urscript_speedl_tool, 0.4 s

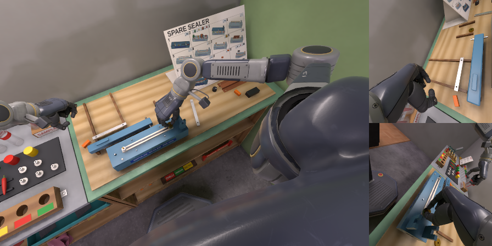R -57 575 330, 0 100 0, -84 0 -53, 0, tips 15 35 124, 16 57 125, 7 43 74, -10 40 67, -21 39 60. L -423 547 325, 0 100 0, -26 0 -97, 8, tips 17 -30 106, 18 -63 107, 7 -43 74, -10 -40 66, -21 -39 59. Base. Head -30 60. Camera 683, 0 87 50, 100 0 0

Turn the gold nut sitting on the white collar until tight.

speedl(in_tool([0.001, 0.000, 0.002, 0.01, 0.01, 1.36]), a=5) # right
rq_move(249) # right
set_thumb([0.002, -0.003, 0.001]) # right
set_index([-0.001, 0.003, 0.001]) # right
set_middle([0.000, 0.000, 0.000]) # right
set_ring([0.000, 0.000, 0.000]) # right
set_little([0.000, 0.000, 0.000]) # right
speedl(in_tool([0.000, 0.000, 0.000, 0.00, 0.00, 0.00]), a=5) # left
rq_move(233) # left
set_thumb([0.000, 0.000, 0.000]) # left
set_index([0.000, 0.000, 0.000]) # left
set_middle([0.000, 0.000, 0.000]) # left
set_ring([0.000, 0.000, 0.000]) # left
set_little([0.000, 0.000, 0.000]) # left
set_base([0.000, 0.000, 0.000])
set_head([0.00, 0.00])
